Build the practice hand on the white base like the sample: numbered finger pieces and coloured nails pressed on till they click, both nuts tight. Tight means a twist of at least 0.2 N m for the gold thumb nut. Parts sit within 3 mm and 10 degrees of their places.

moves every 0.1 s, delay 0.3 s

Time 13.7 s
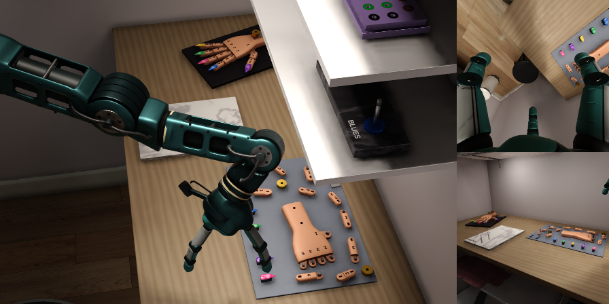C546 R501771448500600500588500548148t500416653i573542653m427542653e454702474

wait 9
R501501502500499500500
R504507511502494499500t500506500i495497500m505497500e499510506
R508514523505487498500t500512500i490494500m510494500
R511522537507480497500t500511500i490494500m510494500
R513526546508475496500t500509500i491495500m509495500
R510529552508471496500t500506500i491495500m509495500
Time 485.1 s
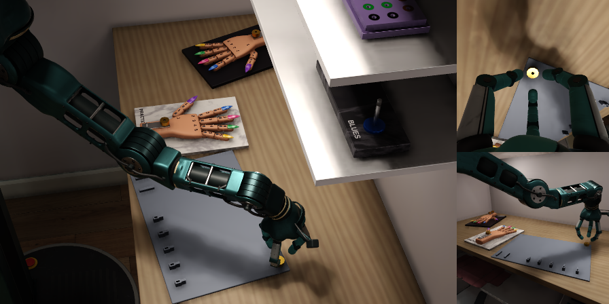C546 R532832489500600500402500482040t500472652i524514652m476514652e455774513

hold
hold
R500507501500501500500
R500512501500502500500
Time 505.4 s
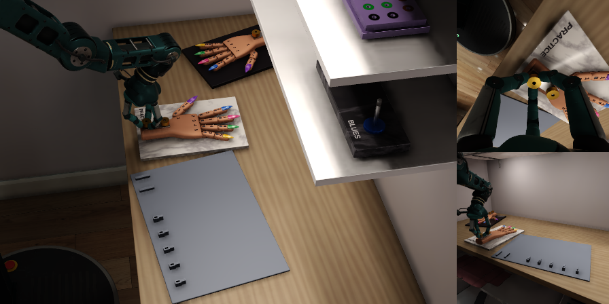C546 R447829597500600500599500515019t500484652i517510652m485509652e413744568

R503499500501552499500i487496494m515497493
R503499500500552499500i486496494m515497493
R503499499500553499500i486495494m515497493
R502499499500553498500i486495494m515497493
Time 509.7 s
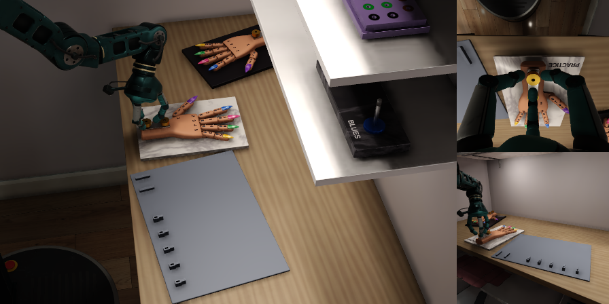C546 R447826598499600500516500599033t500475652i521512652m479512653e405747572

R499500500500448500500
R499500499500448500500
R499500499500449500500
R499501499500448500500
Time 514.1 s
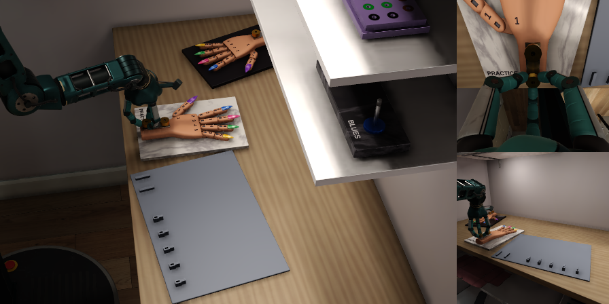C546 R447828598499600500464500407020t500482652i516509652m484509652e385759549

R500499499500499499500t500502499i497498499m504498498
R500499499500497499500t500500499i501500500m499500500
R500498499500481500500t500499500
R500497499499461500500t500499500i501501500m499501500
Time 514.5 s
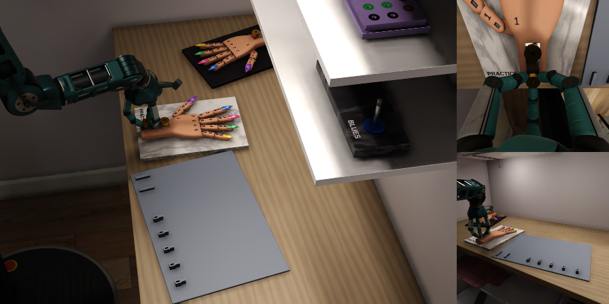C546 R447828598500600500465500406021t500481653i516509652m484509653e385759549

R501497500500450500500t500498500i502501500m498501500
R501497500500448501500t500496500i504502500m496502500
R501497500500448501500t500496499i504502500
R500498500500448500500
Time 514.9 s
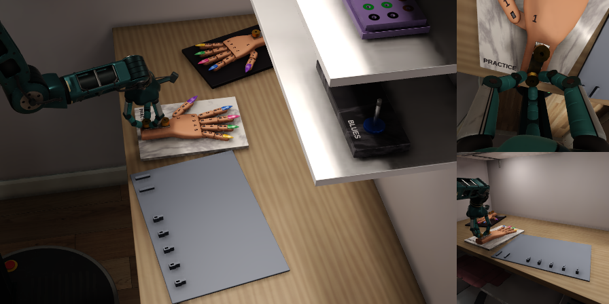C546 R447827597501600500513500401025t500479653i518510652m482510653e391757551

R500499500500448500500
R500500500500448500500
R500500501500448501500
R500500501499448501500
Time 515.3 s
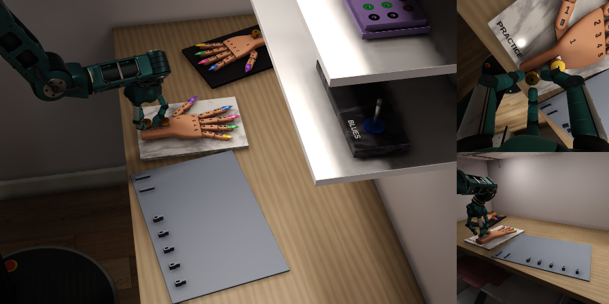C546 R447827597501600500579499439033t500475652i521512652m479512653e404752557

R500499501499448500500
R500499501500449500500
R500500501500449500500
R500500500500448500500
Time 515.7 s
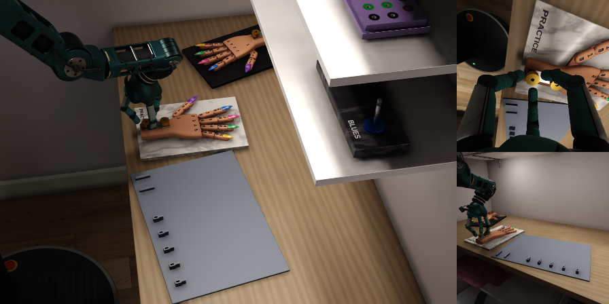C546 R448827597500600500600500503033t500475652i521512652m479512653e411746565

R499500500500448500500
R499500500500448500500
R499500500500449500500
R500500500500449500500
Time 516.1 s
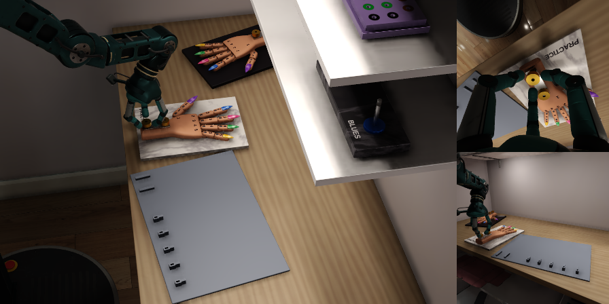C546 R448827598500600501562499579033t500475652i521512652m479512653e411744573

R500500500500448499500
R499500500500448499500
R499500500499449500500
R499500499499449500500
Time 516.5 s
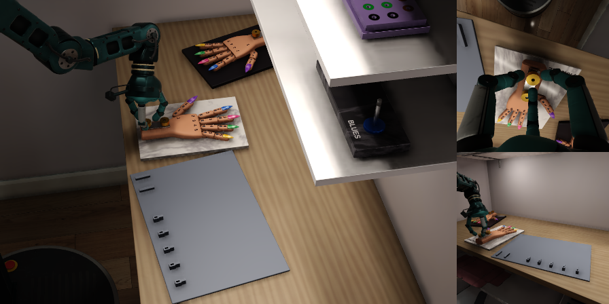C546 R448827598499600501488499599033t500475652i521512652m479512653e401749570

R500500499500448500500
R500500499501448500500
R499501499501448500500
R499503499500448499500
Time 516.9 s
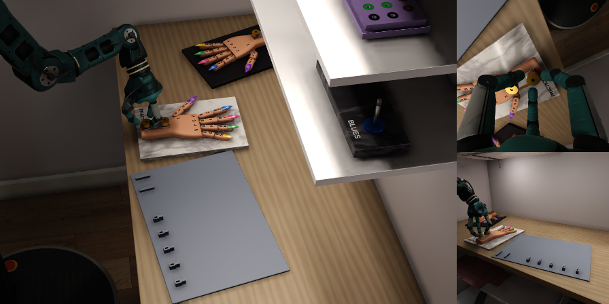C546 R447827598499600499422500562033t500475652i521512652m479512653e390755561

R500504500500451499500
R500504500501454500500
R501503500501464500500t500504501i496497500m505497500
R501501499500481499500
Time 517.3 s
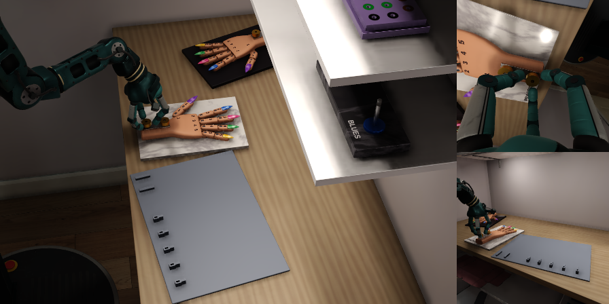C546 R447828598500600499400499491033t500475652i521512652m479512653e383759552

R500500499500504500500t500504500i496497500
R500500500500526500500t500506500i495497500
R500500500500540500500t500506500m500500499
R500501500500547500500t500500499i495497500
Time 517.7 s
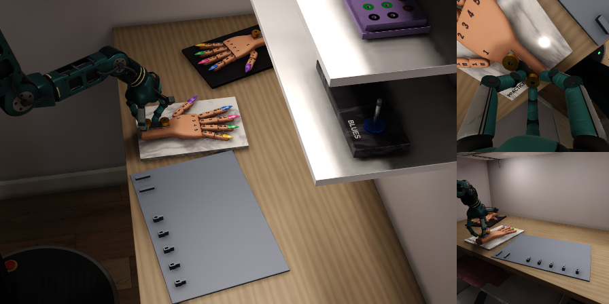C546 R447828597500600500407500463026t500478653i518510653m482510653e381759549

R500501501500551500500t500503498i495497498m506496498
R500500501499553500500t500507496i490495494m512493495
R501499501499553500500t500512495i487493491m517490492
R501499500499553500500i487493492
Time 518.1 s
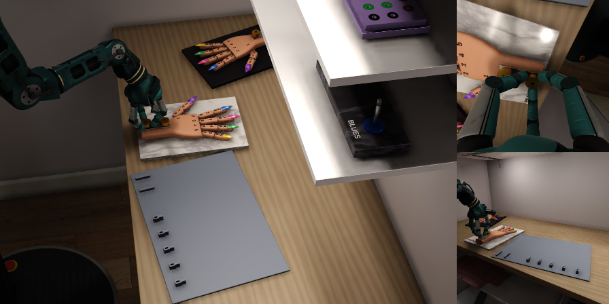C546 R447829597499600500404499529023t500480653i515509653m482510653e386758556

R501499500500552500500m515491492
R501499500500552501500i486493493
R501498500500553501500
R501498500500553501500
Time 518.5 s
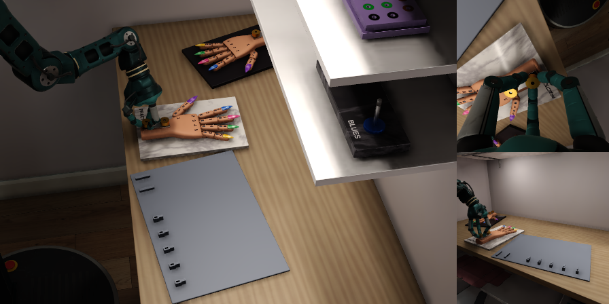C546 R447829598500600500445500583020t500482652i515509652m484509652e393754564

R501499500500552501500
R501499499500553501500
R501498499500553501500
R501498499500553501500
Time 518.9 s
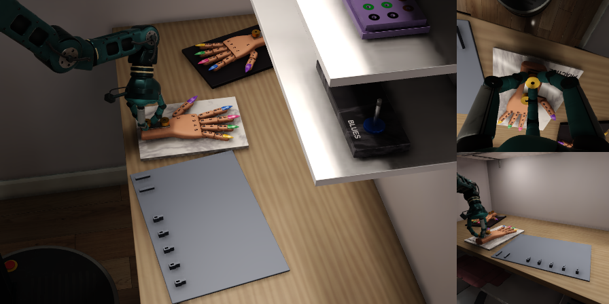C546 R447829598500600501520499598020t500482652i515509652m484509652e404747572

R501499499501553501500
R501499499501553500500
R500498499501553500500
R500498499501553500500i485493492m514492493
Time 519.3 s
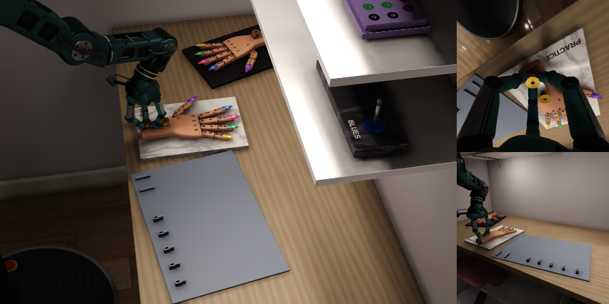C546 R447829598500600500588500547020t500482652i515509653m484509652e414742571

R501499499501553500500
R501499499501553500500
R500498499501553500500
R500498499501553499500
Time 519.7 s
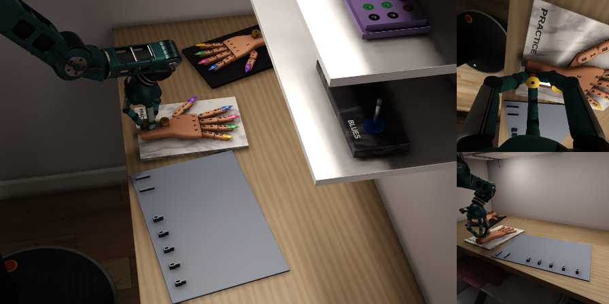C546 R447829598501600499598499480020t500482652i515509653m484509652e412746565

R500499499501553499500
R500499500502553499500
R500498500501553499500
R500498500501553499500
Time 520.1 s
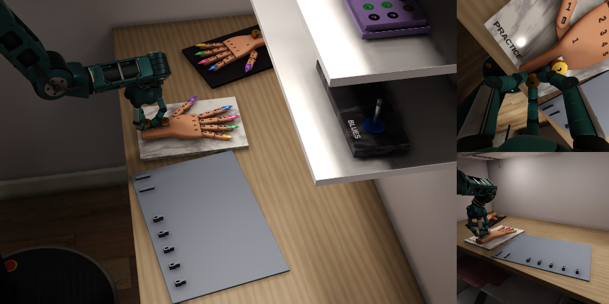C546 R447829597500600498555499417020t500481652i515509652m484509652e401753556

R500498500501548499500
R500498500501529499500
hold
hold
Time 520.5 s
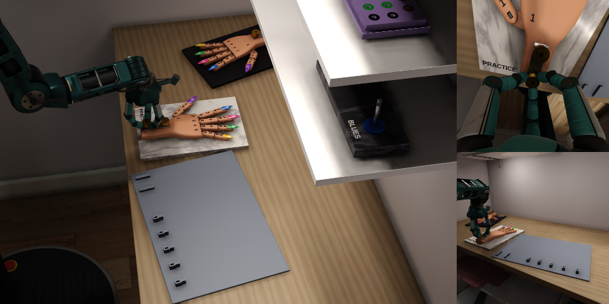C546 R447829597499600499481499402020t500481652i515509652m484509652e388758550

Rt500507497i491496495m509495496
R501498500500499499500t500503499i495498498m505498498
R501498500500495499500t500499500i499500500m501500500
R500497500500477500500i501500500m499500500
R500497500500458500500t500499500i501501500
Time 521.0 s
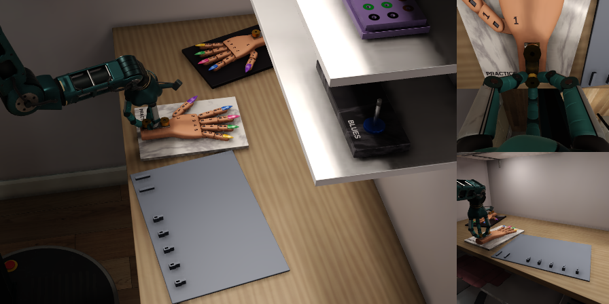C546 R447829597500600499465499406021t500481652i515509652m484509653e385759549

R501497500500450500500t500498499i502501499m498501499
R501497500500448501500t500497499i502501499m497502499
R500497500500448501500t500496500i504502500m496502500
R500499500500448500500t500497500i504502500
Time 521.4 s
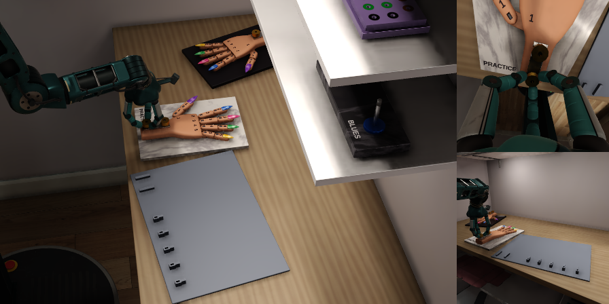C546 R447828597501600499507499400024t500479653i517510653m483510653e392757551

R500500500500448500500t500499500
R500499500500448501500
R500499501500449501500
R500500501500449500500
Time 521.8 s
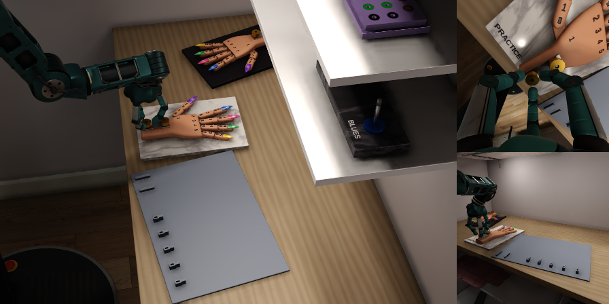C546 R447827597501600500576499434032t500475652i521512652m479512653e404752558

R500500500500448500500
R500500500499448500500
R500499501499449500500
R500499501500448500500
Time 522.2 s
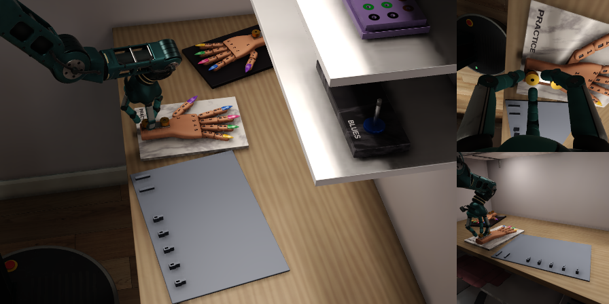C546 R448827597501600501600499506033t500475652i521512652m479512653e412745567

R499500501500448500500
R499500500500448500500
R499500500500448500500
R500500500500449500500
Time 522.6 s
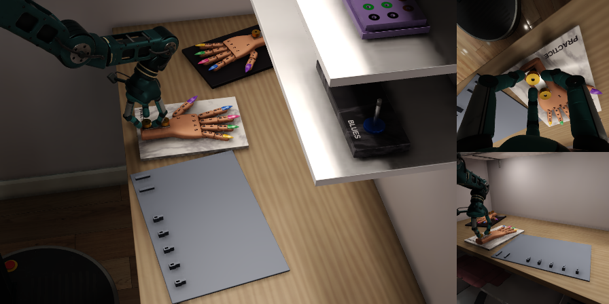C546 R448827597500600501573499568033t500475652i521512652m479512653e412743572

R500500500499449499500
R500500500500448499500
R499500499500448500500
R499500499500448500500
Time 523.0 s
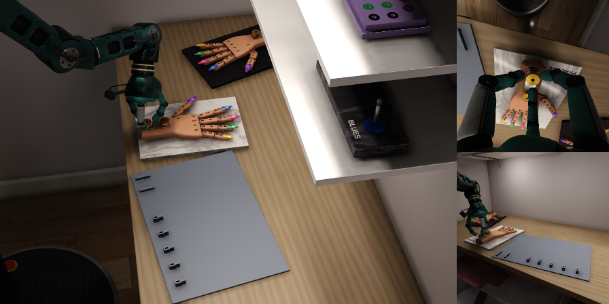C546 R448827598499600501495499600033t500475652i521512652m479512653e401749570

R499500500500448500500
R499501499500449500500
R500502499500449500500
R500503499501449499500
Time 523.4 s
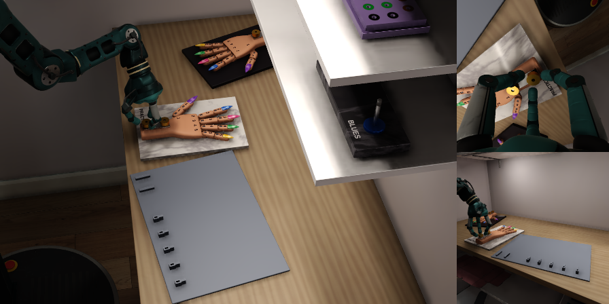C546 R447827598499600500425499567033t500475652i521512652m479512653e390756561

R500504500501451499500
R500504500500454500500i499500500m501499500
R501502500500468499500t500504500i496498500m505497500
R501501499501485499500
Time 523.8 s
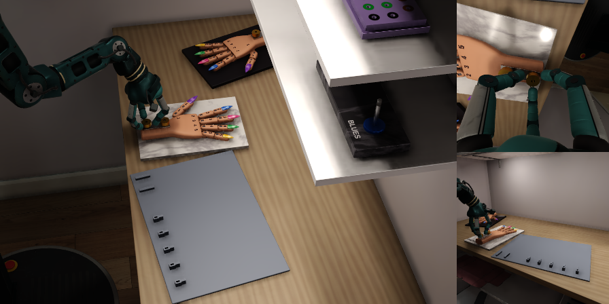C546 R447828597499600500400499496033t500475652i521512652m479512653e382759551

R500501499500508500500t500504500i496498500m505497500
R500500499500530501500t500504500i496498500m501500499
R500500500500542500500t500504500i496498500
R500500500500548500500t500499500i496498500m500500499
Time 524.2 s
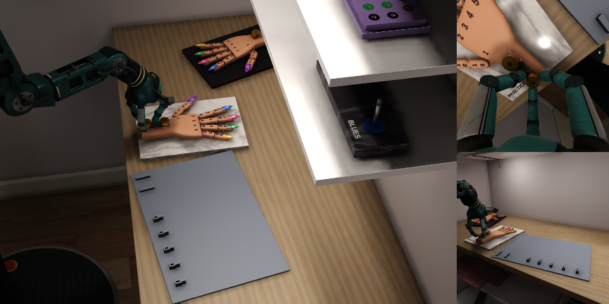C546 R447829598500600500409500459027t500478652i519511652m482510653e381759549

R500500501500551500500t500501499i499499499m502499499
R501500501499552500500t500505498i494497497m508496497
R501500501499553500500t500510496i489494494m513493494
R501499501500553500500t500511495i486492492m515491492
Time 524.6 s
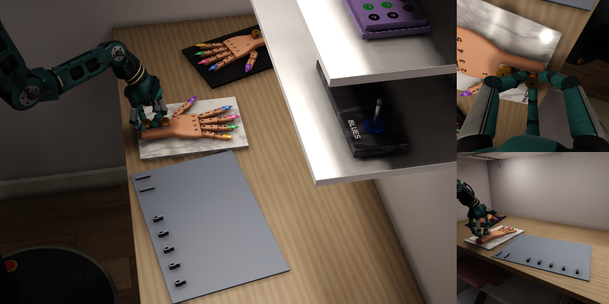C546 R447829597499600500403499523023t500480653i516509653m482511653e386757556

R500499501500552500500t500510496m514492493
R501499501500552501500
R501499501500553501500
R501499501500553500500
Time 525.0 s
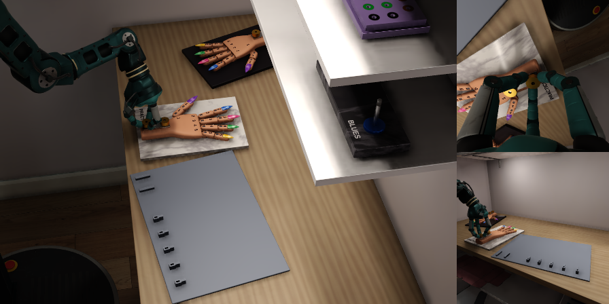C546 R447829597500600500448500585020t500482652i515509652m483510652e396752567

R501499501500553500500
R502499500501553501500
R502499500501553501500
R502499500501553500500
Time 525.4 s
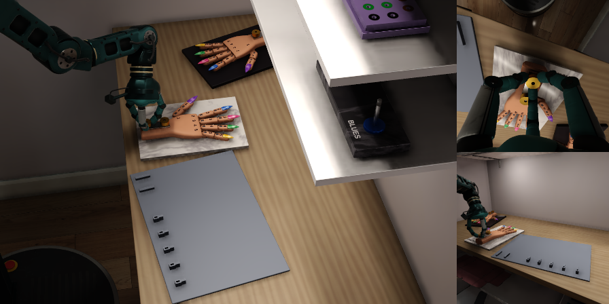C546 R447829597501600500523500597020t500482652i515509652m484510652e407745574

R502499500501553500500
R502499499501552500500i487493493m514493493
R502499499501553500500m514493493
R501499499501553500500m514494493
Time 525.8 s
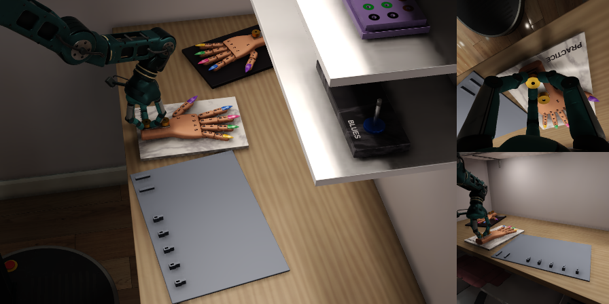C546 R447829598501600499585500552020t500482652i515509652m484509652e414742571

R501499499502553500500m514494493
R501499499502554499500m514494493
R501499499501554499500i486492493m514494494
R501499499501553500500m514494493
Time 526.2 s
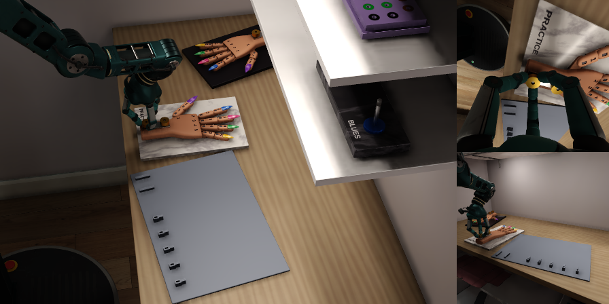C546 R447829598500600499597500477020t500482652i515509652m484509652e410748562

R501499498501553500500m514494493
R500499498501554499500m514494493
R500499498501553499500i487493493m514494493
R500499498501553499500m514494493
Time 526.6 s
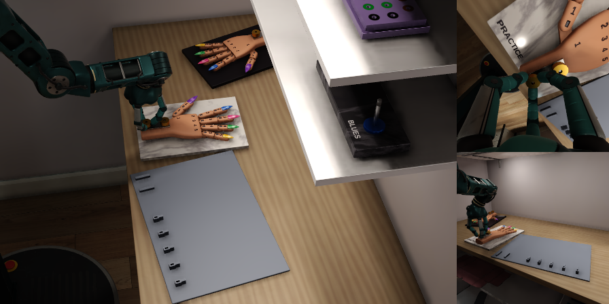C546 R447829598500600499552499415020t500482652i515509652m484509652e398755554

R500499499501545499500m515494493
R500499499501525498500m515494493
Rm515495493
R500499499500501499500m515495493
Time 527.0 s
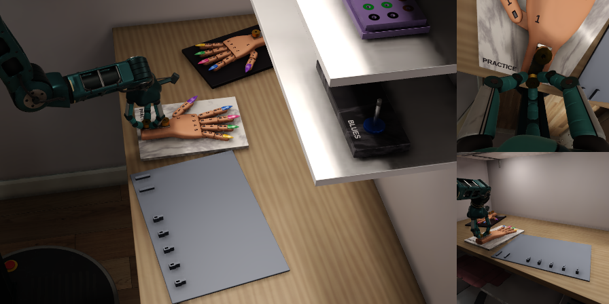C546 R447829598499600499486499401020t500482652i515509652m484509652e388758550

Rm515495492
Rm515495492
Rt500506497i492496496m509497496
R500499499500499500500t500501500i499499500m502499500
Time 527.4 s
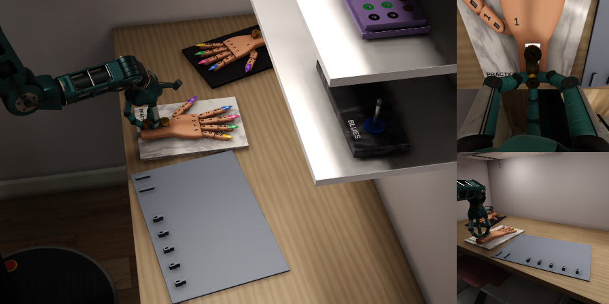C546 R447829598500600500465500406020t500482652i515509652m484509652e385759549

R499498499500490500500t500499500i501500500m499500500
R499497499500471500500t500499500i501501500m499501500
R500497499500455500500t500499499i501501499m498501499
R501496500501449500500t500498499i502501499m497502500
R501496501501448500500t500496499i505503499m496502500
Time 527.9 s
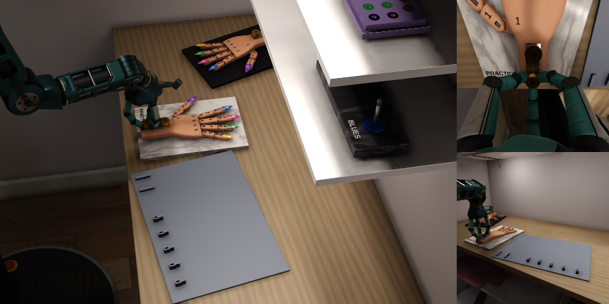C546 R447829598500600499470499405023t500480653i516509653m483510653e386759549

R501497501500448500500t500496500i505503500
R501499501500448501500t500498500i503502500
R500500500500448501500i501501501
R500499500500448501500
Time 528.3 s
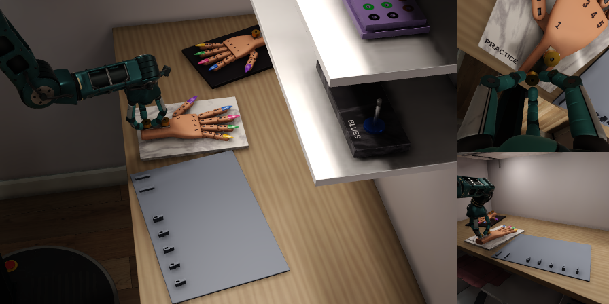C546 R447827597501600500549499413030t500476652i519511652m480512652e399754555

R500499500500448500500
R500499501500448500500
R500500501500448500500
R500500501500449500500
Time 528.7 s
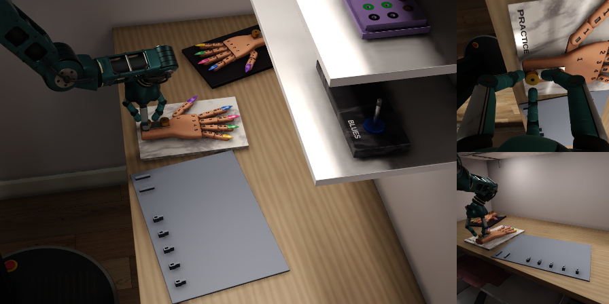C546 R447827597500600500593500464034t500475652i522513652m479512652e408749561

R499500501499449500500
R500499501499448500500
R500499500500448500500
R500500500500448500500
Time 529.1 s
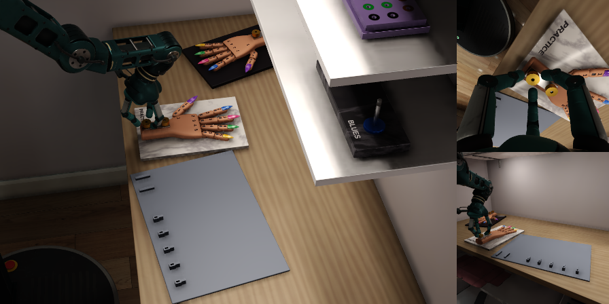C546 R447827597500600501587499549034t500475652i522513653m479512652e413743571

R499501500500449500500
R499500500500448500500
R499500500500448499500
R500500499500449499500
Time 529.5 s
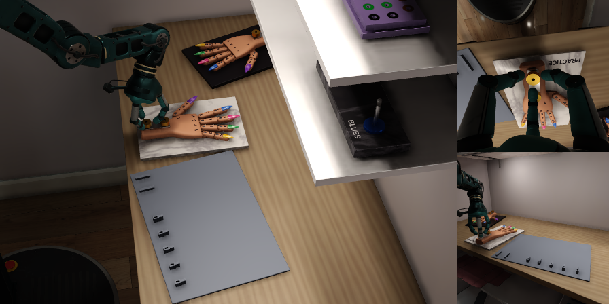C546 R448827598500600501527499596034t500475652i522513653m479512652e405746573

R499500499500448500500
R499500500500448500500
R499500500500448500500
R500501499500449499500
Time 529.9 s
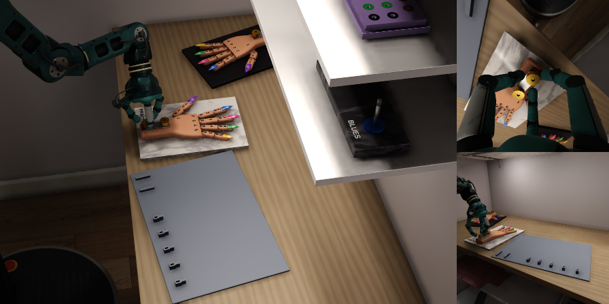C546 R448827598499600501452499588034t500475652i522513653m479512652e394754565

R500503499500449499500
R500504500500449500500
R500503500501452500500
R500503500501457499500t500502500i497498500m502499500
